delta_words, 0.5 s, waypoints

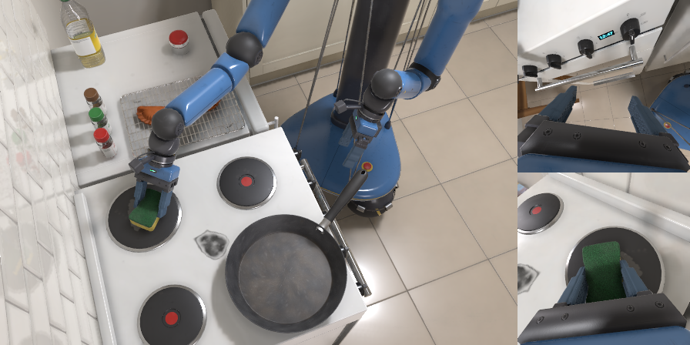R -283 1093 512, -27 73 -63, -92 0 39, 57. L 235 1129 695, -35 87 -36, 2 39 92, 94. Camera 2034, -1 87 49, 100 1 0

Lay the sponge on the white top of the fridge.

R left 43 down 3 near 15 ccw 1 close 1 L down 1 near 1
